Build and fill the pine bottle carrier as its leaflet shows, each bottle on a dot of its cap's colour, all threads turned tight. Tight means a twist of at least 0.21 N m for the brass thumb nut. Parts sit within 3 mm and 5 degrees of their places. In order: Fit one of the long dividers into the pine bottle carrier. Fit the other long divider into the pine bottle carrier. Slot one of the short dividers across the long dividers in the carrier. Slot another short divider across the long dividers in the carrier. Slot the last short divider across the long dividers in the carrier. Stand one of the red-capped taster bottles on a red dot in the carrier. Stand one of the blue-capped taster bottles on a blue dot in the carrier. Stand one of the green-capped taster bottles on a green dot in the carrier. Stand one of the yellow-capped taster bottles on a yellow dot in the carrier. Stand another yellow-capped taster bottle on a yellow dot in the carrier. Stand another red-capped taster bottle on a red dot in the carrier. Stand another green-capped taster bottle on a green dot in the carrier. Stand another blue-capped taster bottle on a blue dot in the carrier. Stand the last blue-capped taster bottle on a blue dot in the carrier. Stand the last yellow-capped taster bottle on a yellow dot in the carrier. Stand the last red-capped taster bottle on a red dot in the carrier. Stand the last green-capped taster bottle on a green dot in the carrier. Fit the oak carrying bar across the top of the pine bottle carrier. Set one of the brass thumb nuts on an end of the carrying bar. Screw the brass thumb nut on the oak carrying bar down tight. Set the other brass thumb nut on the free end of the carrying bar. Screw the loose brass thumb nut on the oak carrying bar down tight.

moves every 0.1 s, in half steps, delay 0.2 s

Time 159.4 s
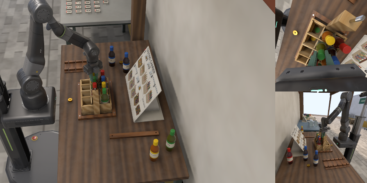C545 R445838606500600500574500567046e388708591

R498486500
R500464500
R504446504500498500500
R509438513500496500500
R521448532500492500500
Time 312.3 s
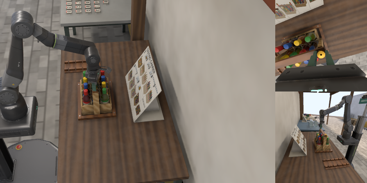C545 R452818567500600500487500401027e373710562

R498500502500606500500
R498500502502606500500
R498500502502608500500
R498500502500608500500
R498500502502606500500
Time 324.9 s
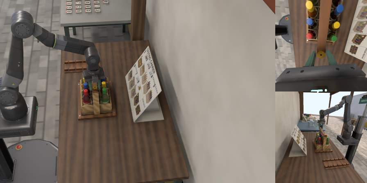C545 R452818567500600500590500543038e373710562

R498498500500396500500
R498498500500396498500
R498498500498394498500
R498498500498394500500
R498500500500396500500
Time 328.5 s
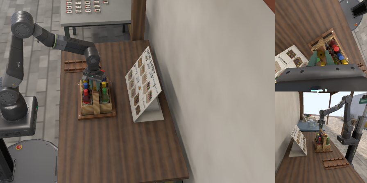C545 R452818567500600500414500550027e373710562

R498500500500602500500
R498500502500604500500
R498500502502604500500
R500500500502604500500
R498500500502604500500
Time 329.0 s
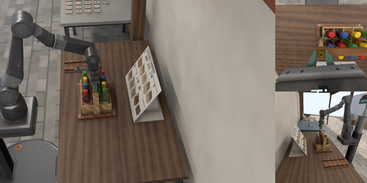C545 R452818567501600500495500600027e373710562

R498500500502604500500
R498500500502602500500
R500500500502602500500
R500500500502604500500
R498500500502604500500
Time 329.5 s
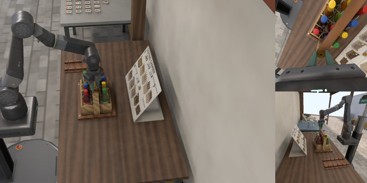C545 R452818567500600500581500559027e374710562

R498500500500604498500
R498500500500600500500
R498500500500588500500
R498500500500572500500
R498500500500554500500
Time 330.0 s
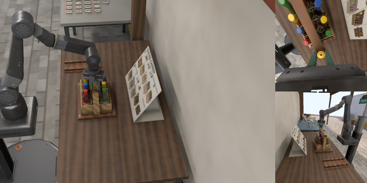C545 R452818567500600500597500476027e374710562

R498500500500540500500
R498500500500528500500
R498500500500520500500
R498500500500512500500
hold
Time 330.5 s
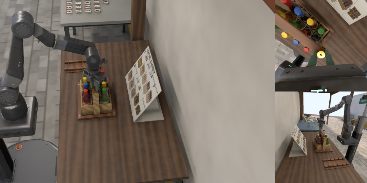C545 R452818567500600500579500439027e374710562

hold
R498500500500502498533
hold
R498500500500502500500
hold
hold
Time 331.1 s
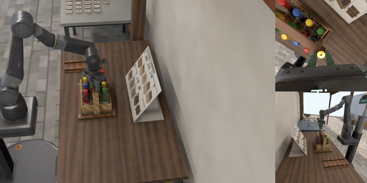C545 R452818567500600500578500437049e374710562

hold
R498486500
R498464500
R490442497
R478428496
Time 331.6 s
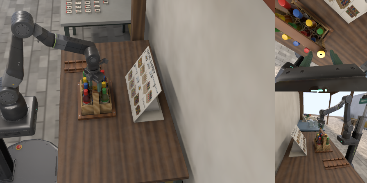C545 R452815567500600500577500437060e372710562

R458432494
R433448491
R413464489
R401480485
R409490486
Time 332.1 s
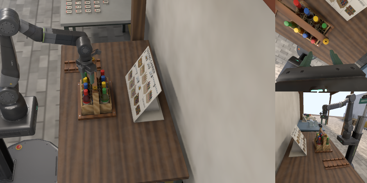C545 R438800565501600500577499437060e353704557

R427496490
R449498492
R468500495
R484500498
hold
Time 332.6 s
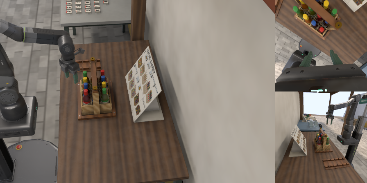C545 R421798563501600500577499437060e337702552

hold
hold
hold
hold
R502500498
hold
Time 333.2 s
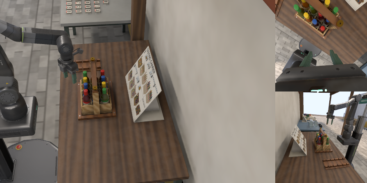C545 R420798563500600500577500437060e336702551

R500500500
hold
hold
hold
hold
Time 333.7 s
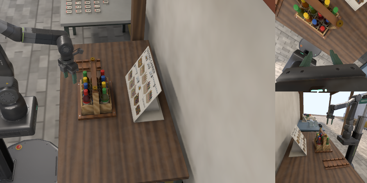C545 R420798563500600500577500437060e336702551

hold
hold
hold
hold
hold
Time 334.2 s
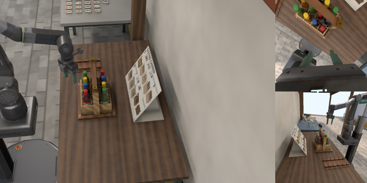C545 R420798563500600500577500437060e336702551

done
